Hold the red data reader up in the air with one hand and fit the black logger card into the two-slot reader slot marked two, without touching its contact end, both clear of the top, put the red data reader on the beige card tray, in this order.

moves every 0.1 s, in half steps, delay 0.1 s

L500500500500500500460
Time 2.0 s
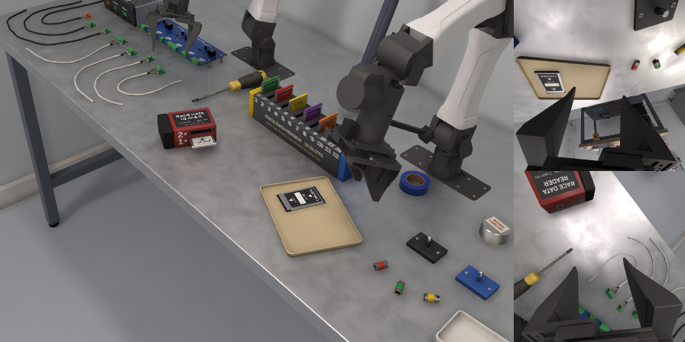C539 R458678580479593469405474486075 L560682466468591474521480404075

R505502490499486499500 L473496506507498504460
R512504472496462498500 L429490515517494512460
R518504461493446498500 L396484524525490518460
R521506458490438498500 L384484532529488516467
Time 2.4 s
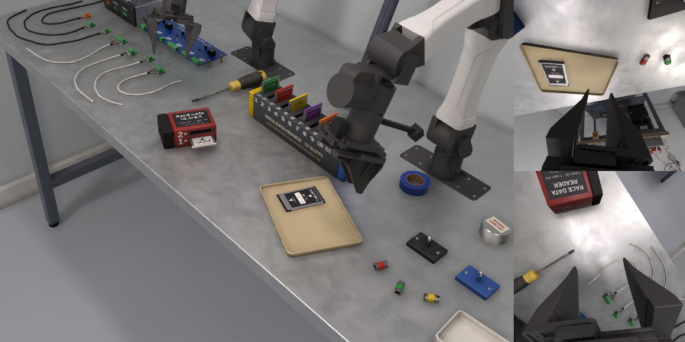C539 R460679576486592464409474468075 L549680468462591481525490404012

R522506460487436498500 L381486537534488515500
R522506462486436500500 L381490543534490512500
R519506465483438502500 L382494550535490511500
R517508468481438504500 L385496556535490508500
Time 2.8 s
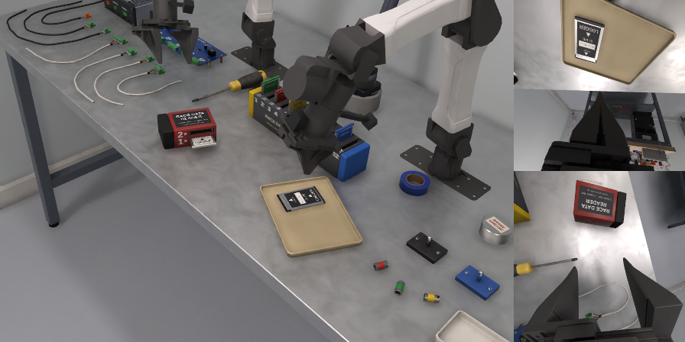C539 R463680568503588453429469437075 L526678476455589497531513406000

R515510469477440505500 L391500562535490508500
R514510471474440505500 L395504569535490505500
R512510472470442506500 L397510578537490501500
R511512473469444508500 L403510581538492500500
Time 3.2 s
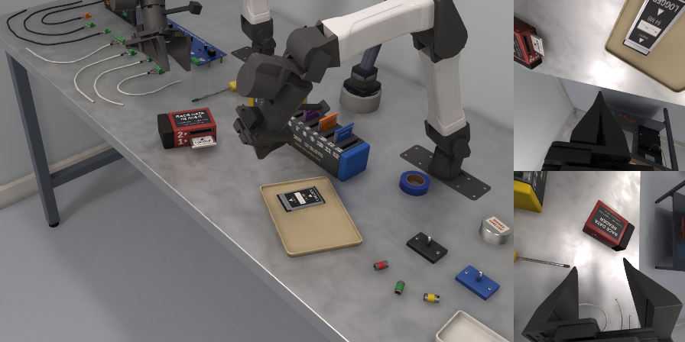C539 R466682563520580444459455421075 L506679488450586514536535414000

R509516475467446509500 L407512585538492497500
R506518475466448510500 L411514589537492495500
R504520475461450512500 L414518595538492494500
R499524473457452513500 L419522601540494490500
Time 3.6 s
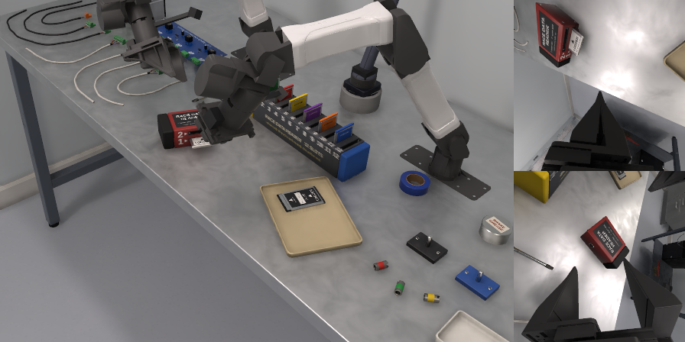C539 R467685558536569437489436424075 L488681504450581531541554426000

R498526472456456514500 L429526605540494487500
R497528470454458516500 L436530607540494484500
R498522477463468513500 L455524584532496487500
R498512489 L479516547
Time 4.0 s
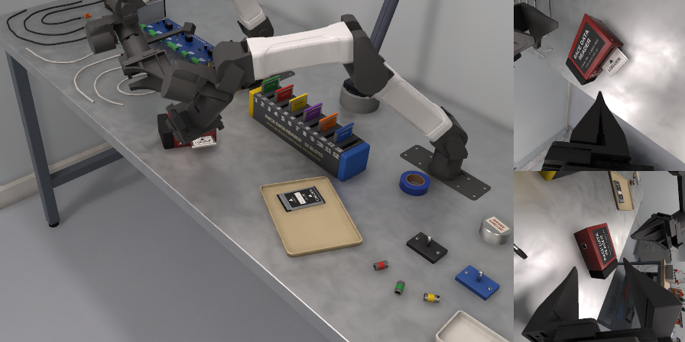C539 R466690553547555431514418445075 L476686523454575548548567443000

R499504496493494501500
L503502506502500496500
hold
hold
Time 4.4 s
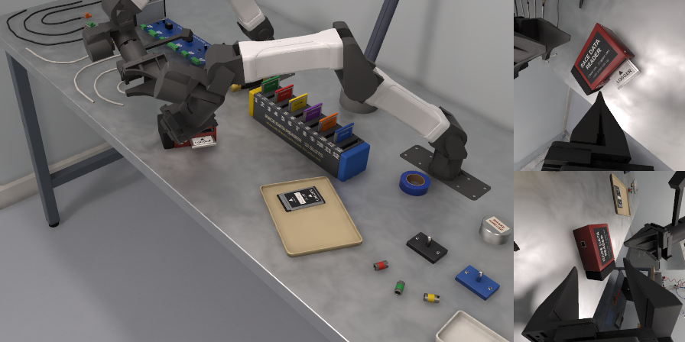C539 R466691553549553430516416448075 L475686525455574550549567444000

R501500499 L501502504
R507504496 L498512527501506507500
R513510490499500501500 L494522549502510514500
R516512488499498501500 L496530548502510514500
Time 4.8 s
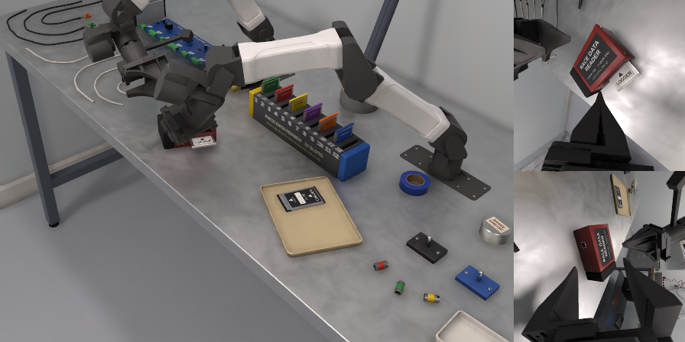C539 R467692552549553431516416448075 L474688529454572552545569443000

R516512485497498500500 L498536527
R516512485497498500500 L504542504496500498500
R516514485 L509544486489496494500
R516516485499500501500 L508546471483494491500
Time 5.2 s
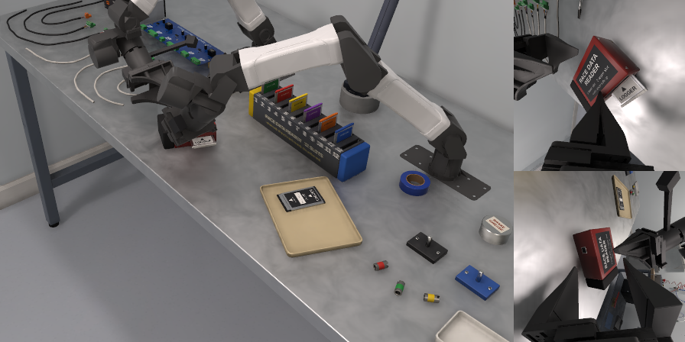C539 R470694549549552431517416449075 L474692533453570554540572443000

R516514485497500500500 L510546461482492490500
R516514485497498500500 L511544454
R519514485497498500500 L514546445
R519512482496498501500 L514546448
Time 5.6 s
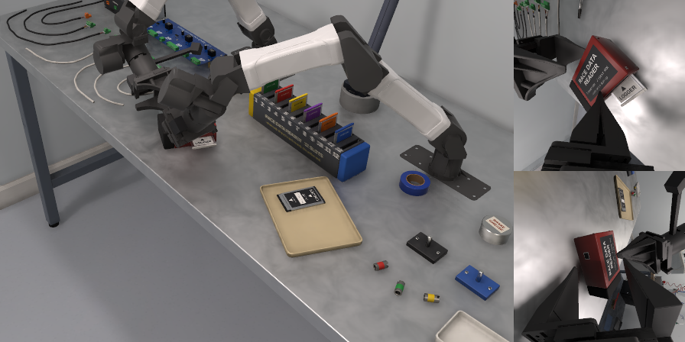C539 R473697547549552430518415450075 L475692530453569555541572444000

R520510481494500500500
R522506477492500497500
R523502472489500497500 L507544469
R525498468487500495500
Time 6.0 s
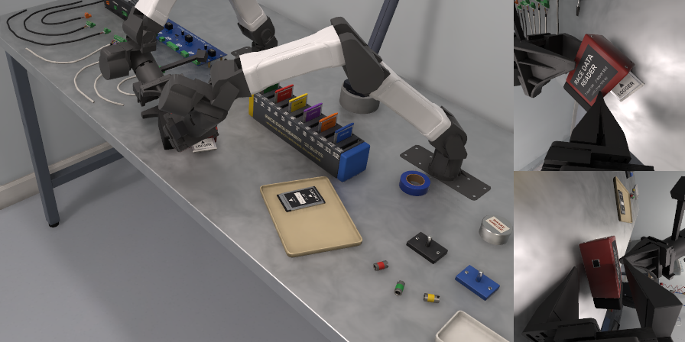C539 R477699542550548428518413454075 L475693528453569555541572445000

R524496467487502495500
R518498478
R509498489496500498500
hold
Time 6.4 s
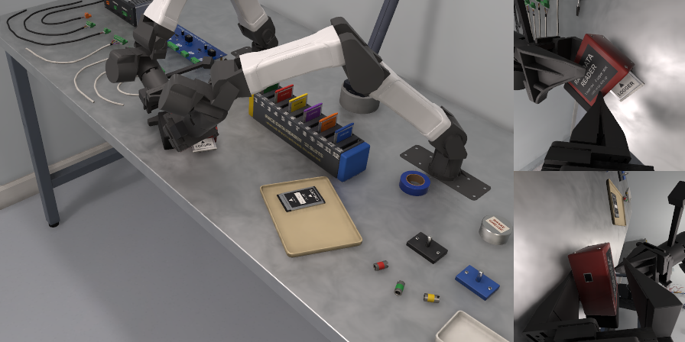C539 R480699538550543425516410459075 L475693528453569555541572445000

hold
R500498500500500500460 L503526483485498495500
R500498500500500500460 L502508493490500498500
R501498499499500499460 L503488489494500500500
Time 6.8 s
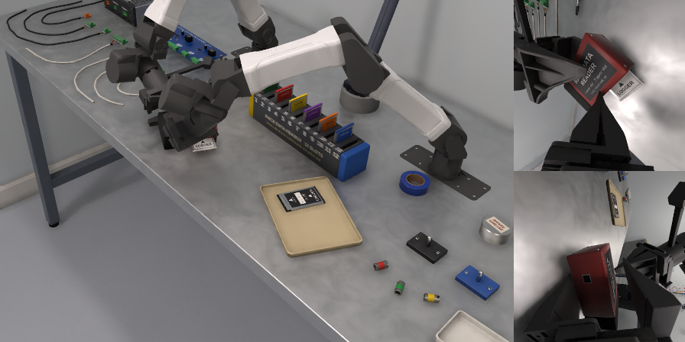C539 R480699538550544426516411458051 L475692528453569554540572444000

R501494499496500498460 L506468478497500500500
R501494499496500498490 L509450466
R501494499496498498490 L511440456
R501494499497498500490 L508456465499500501500
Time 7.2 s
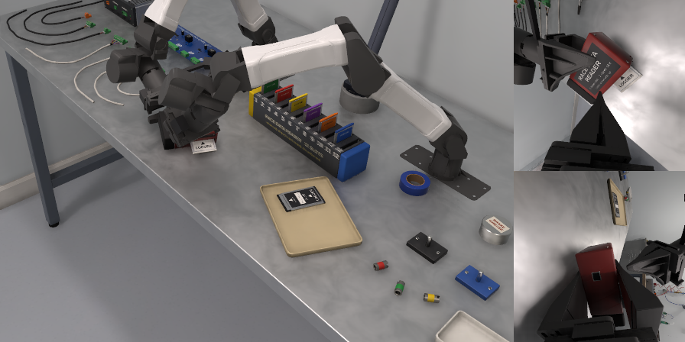C539 R480699538550544425516410458049 L477684523453570554540571443000

L505478485
hold
hold
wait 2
R502480496494498497500 L535504470482502498540
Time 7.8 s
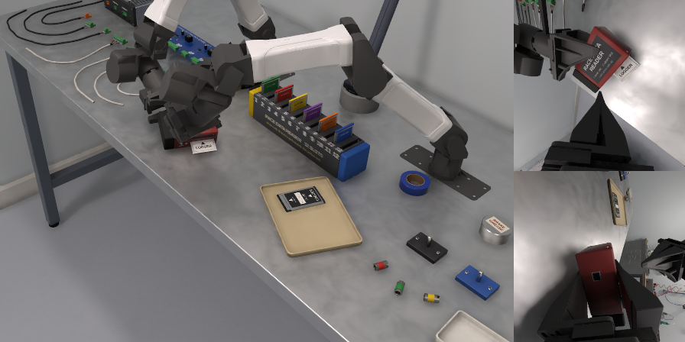C539 R480699538550544425516411458049 L477681521452570553540571443000

R503468494493498496500 L570508440463502499540
R504454493 L598514424453504497540
R506446495494494497500 L606518423453506497540
R506438495497492497500 L610520427456508494523
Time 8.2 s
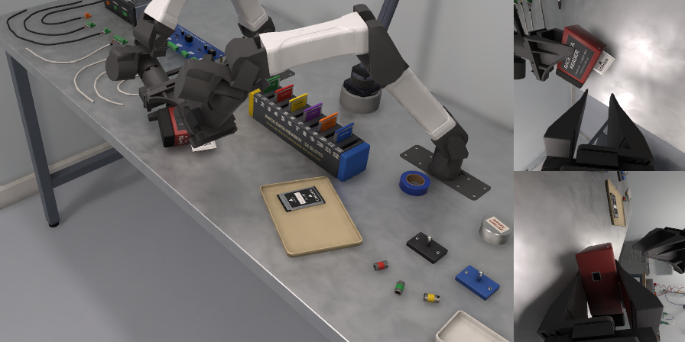C539 R481696538550544426516411458049 L490683510454580538540557428055

R504436493501490499500 L610518433459508492500
R504432493503488500500 L614518440461508490500
R504430493503488500500 L615520447462510489500
R504428493503488500500 L619522451465512486500
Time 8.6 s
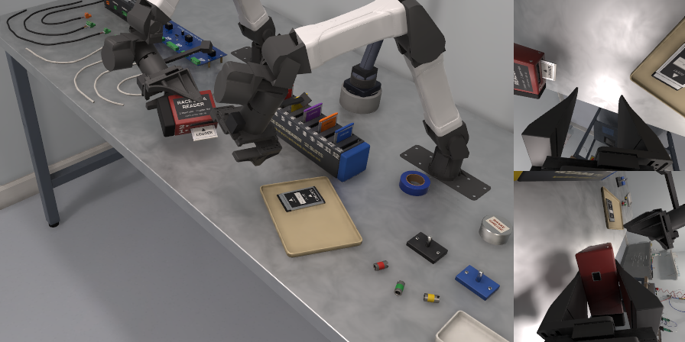C539 R481687537554549431521414454049 L511687498461590518538533414067

R506430492506490500500 L622524454466512485500
R507430490506490500500 L623524458468512486500
R510434490504490499500 L618522465471512486500
R509452492500492497500 L580514477480508491500
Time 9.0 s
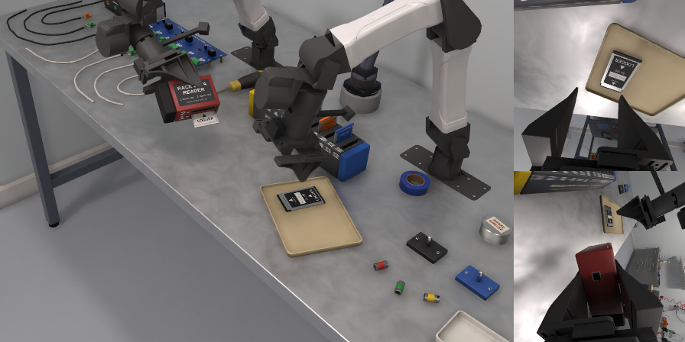C539 R481676537556556439527418449049 L534691490471596500533511406067

L539506488490504495500
R506482495
hold
R506486495495500494500 L497506500
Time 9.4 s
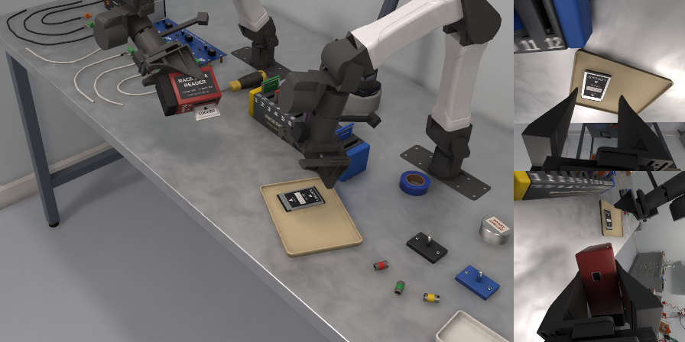C539 R481673537557558442529419448049 L542692488474596495531504405067

L494530503500504500500
L493554504499506499500
L496560504500506497500
L498550504
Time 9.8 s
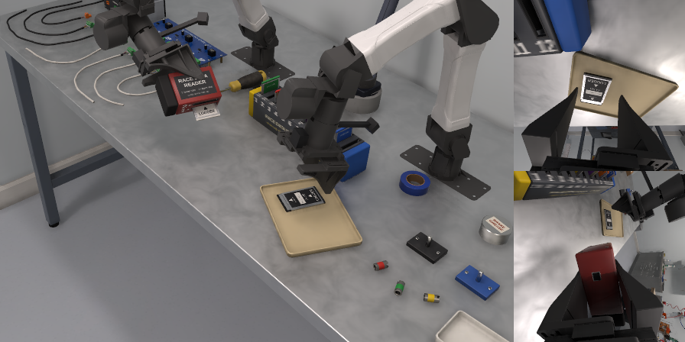C539 R481673537557558442529420448049 L541699489474597496529503404067

L499538501500502500500
L499530501
L499518501
hold
